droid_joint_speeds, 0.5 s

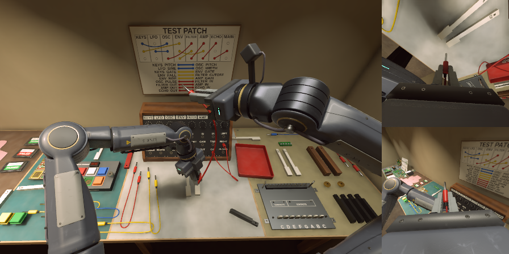R joints 54 36 120 108 112 -44 29, 426 -18 519, 64 70 -31, 74 -67 0, 12. L joints 10 58 51 93 139 -66 107, 419 -27 136, -24 -28 -93, 76 -65 0, 12. Torso joints 546. Base. Head 0 42. Camera 57 -1 747, 74 0 -67, 0 -100 0

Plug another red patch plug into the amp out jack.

[0.49, 0.11, 0.11, 0.21, -0.01, -0.36, 0.02, 1.00, -0.42, 0.10, -0.13, -0.43, -0.35, -0.34, -0.35, 1.00, -0.001, 0.000, 0.000, 0.000, 0.00, 0.00]
